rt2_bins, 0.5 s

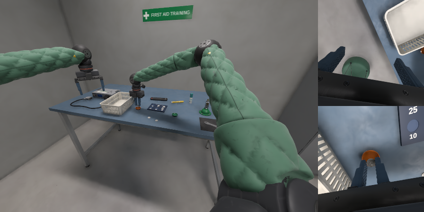R 886 -380 45, 0 0 -100, -82 -57 0, 19. L 893 -92 218, 0 0 -100, 0 -100 0, 110. Camera 140 -58 441, 72 -52 -46, -58 -81 0

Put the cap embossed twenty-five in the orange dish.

0 129 129 127 128 128 128 222 128 130 127 128 128 128 0
